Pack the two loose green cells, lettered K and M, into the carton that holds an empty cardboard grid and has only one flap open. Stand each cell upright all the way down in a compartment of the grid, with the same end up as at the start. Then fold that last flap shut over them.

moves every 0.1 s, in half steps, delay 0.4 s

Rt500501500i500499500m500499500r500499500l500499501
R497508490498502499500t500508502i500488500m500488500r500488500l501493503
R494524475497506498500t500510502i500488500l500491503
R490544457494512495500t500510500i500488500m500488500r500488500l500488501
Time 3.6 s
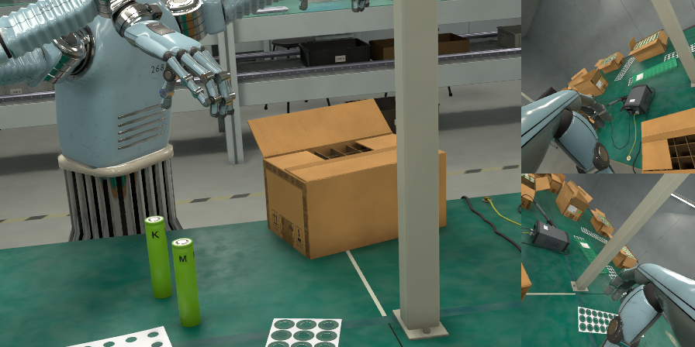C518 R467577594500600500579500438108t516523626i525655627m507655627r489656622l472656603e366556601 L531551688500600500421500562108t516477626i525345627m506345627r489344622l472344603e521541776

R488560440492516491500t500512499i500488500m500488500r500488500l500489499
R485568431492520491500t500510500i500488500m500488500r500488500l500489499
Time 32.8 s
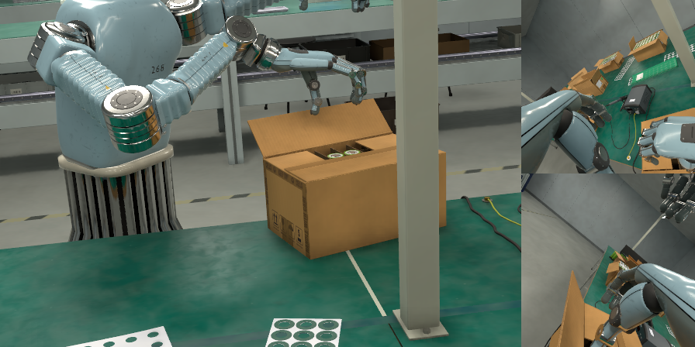C518 R530598675520598502598480507068t516546628i525631628m506631628r489632623l473634606e436586614 L532551688500600500421500562108t516477626i525345627m506345627r489344622l472344603e521541776

R495538516499526502500
R498538506499520502500
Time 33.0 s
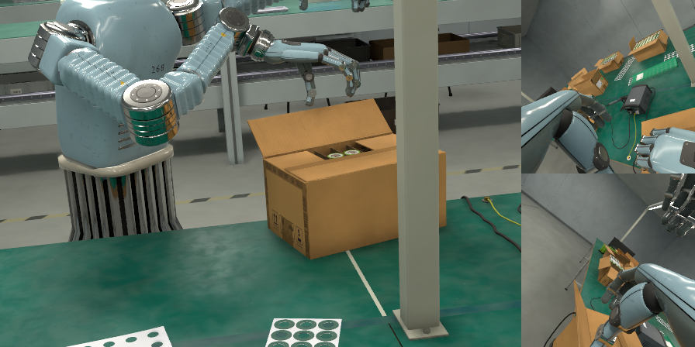C518 R528595682520598500598480494068t516546628i525631628m506631628r489632623l473634606e444585620 L532551688500600500421500562108t516477626i525345627m506345627r489344622l472344603e521541776

R499530502499514502500
R499516502
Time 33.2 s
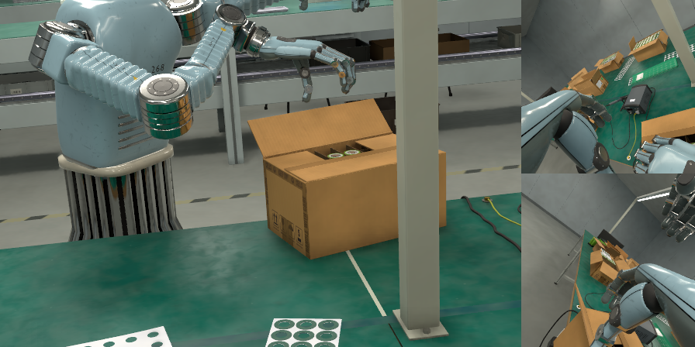C518 R527595686521598497596479483068t516546628i525631628m506631628r489632623l473634606e450584626 L532551688500600500421500562108t516477626i525345627m506345627r489344622l472344603e521541776

hold
hold
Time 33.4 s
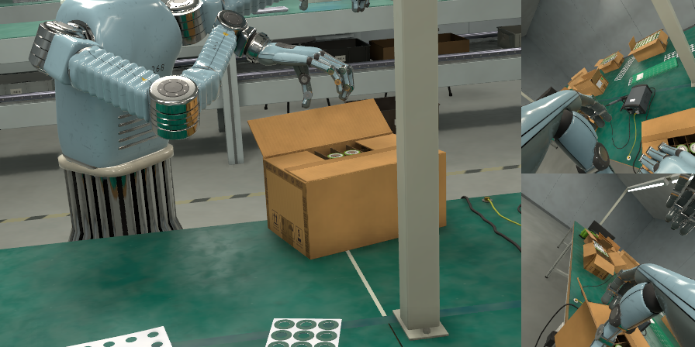C518 R526600687520598495594479474068t516546628i525631628m506631628r489632623l473634606e453586631 L532551688500600500421500562108t516477626i525345627m506345627r489344622l472344603e521541776

R507498485500500500500
R513494467
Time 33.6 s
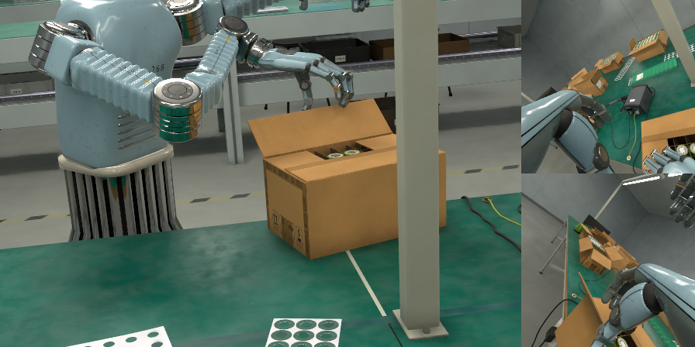C518 R526602687520598494593479470068t516546628i525631628m506631628r489632623l473634606e454588634 L532551688500600500421500562108t516477626i525345627m506345627r489344622l472344603e521541776

R516484457
R520474452e486478469
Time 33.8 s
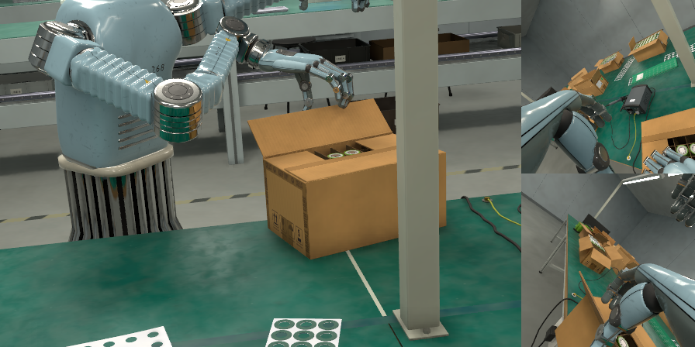C518 R526603687520598493593479469068t516546628i525631628m506631628r489632623l473634606e454588634 L532551688500600500422500562108t516477626i525345627m506345627r489344622l472344603e521541776

R523474447
R524480443
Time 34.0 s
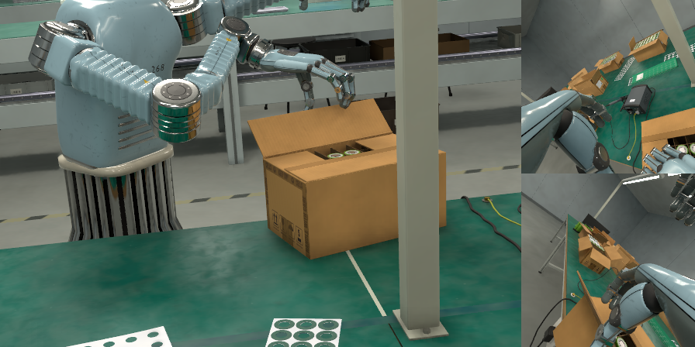C518 R527602685520598493593479469068t516546628i525631628m506631628r489632623l473634606e454588633 L532551688500600500421500562108t516477626i525345627m506345627r489344622l472344603e521541776

R524488440t499501500
R525498441
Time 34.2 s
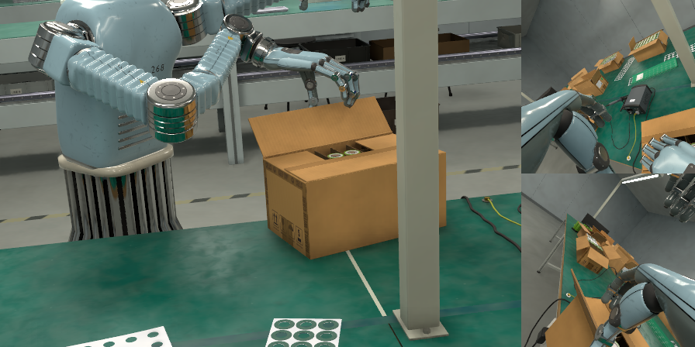C518 R529600680519598494593480469068t517546628i525631628m506631628r489632623l473634606e452587630 L531551688500600500422500562108t516477626i525345627m506345627r489344622l472344603e521541776

R525506441
R524514443
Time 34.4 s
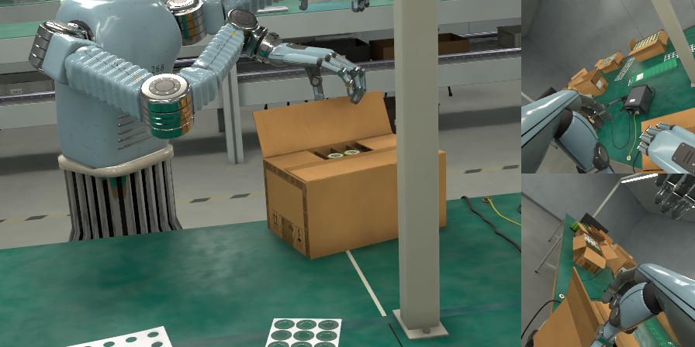C518 R532597674519598493593480469068t517546628i525631628m506631628r489632623l473634606e451585627 L532551688500600500421500562108t516477626i525345627m506345627r489344622l472344603e521541776

R520526448e475508480
R520534452t500501499e475510483
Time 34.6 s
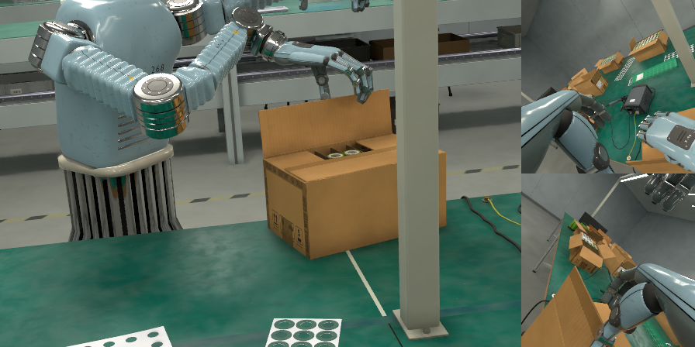C518 R535596667519598493593480469068t516546628i525631628m506631628r489632623l473634606e448584624 L531551688500600500421500562108t516477626i525345627m506345627r489344622l472344603e521541776

R515540461
R512544471
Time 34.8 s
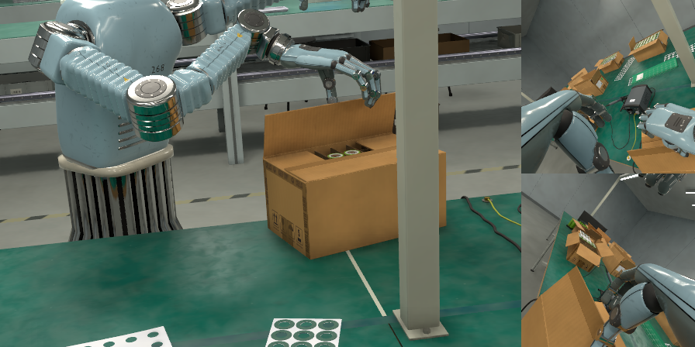C518 R538597661519598494593480469068t516547628i525631628m506631628r489632623l473634606e446584621 L532551688500600500421500562108t516477626i525345627m506345627r489344622l472344603e521541776

R508538481
R503530490t499497500
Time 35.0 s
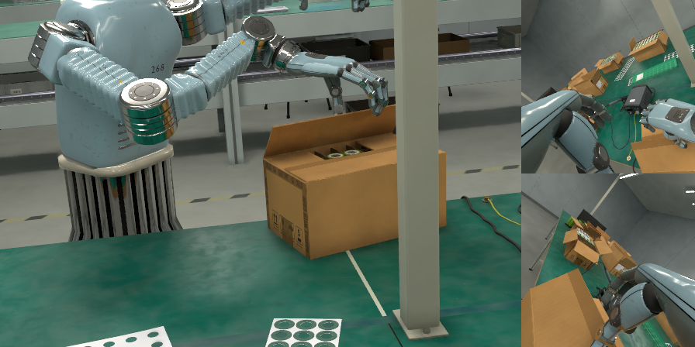C518 R540601655519598494593480469068t516547628i525631628m506631628r489632623l473634606e443584619 L532551688500600500422500562108t516477626i525345627m506345627r489344622l472344603e521541776

R501524496
R501520498t499496500
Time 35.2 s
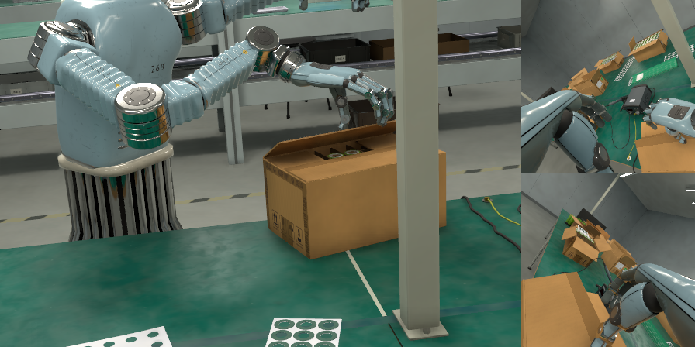C518 R542606651519598494593480469065t516549628i525631628m506631628r489632623l473634606e441586618 L532551688500600500422500562108t516477626i525345627m506345627r489344622l472344603e521540776

R500510500
Rt500499499
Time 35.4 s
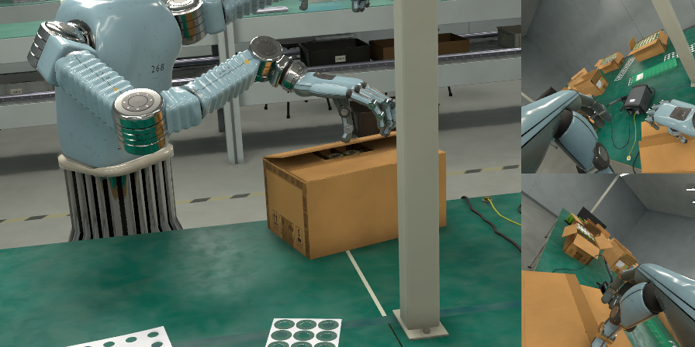C518 R543610649519598493593480469065t516550628i525631628m506631628r489632623l473634606e440589618 L532551688500600500421500562108t516477626i525345627m506345627r489344622l472344603e521541776

hold
hold
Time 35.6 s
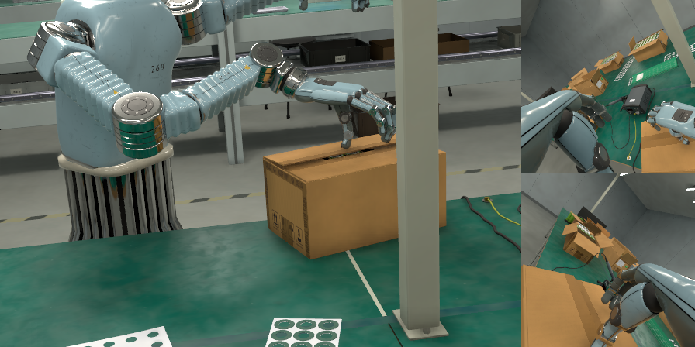C518 R543612649519598494593480469067t516547628i525631628m506631628r489632623l473634606e439590618 L532551688500600500421500562108t516477626i525345627m506345627r489344622l472344603e521541776

R498482499
R496458499t500492499i500506500m500506500r500505500l500506500
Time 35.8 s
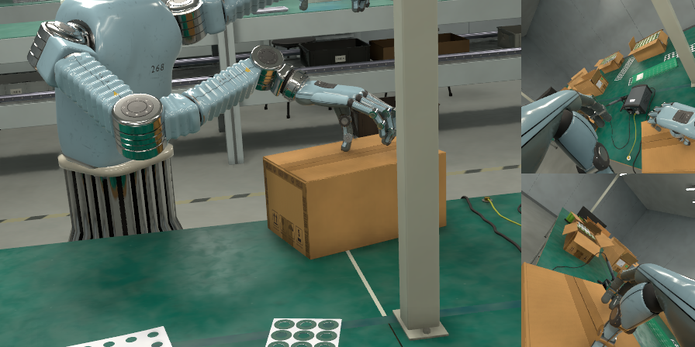C518 R543613648520598493593479469069t515546628i525631628m506631628r489632623l473634606e439591618 L532551688500600500421500562108t516477626i525345627m506345627r489344622l472344603e521541776

R487436497t500489499i500509500m500509500r500508500l500508500e504462485
R476424494t500491500
R459420491t500495500l500503500
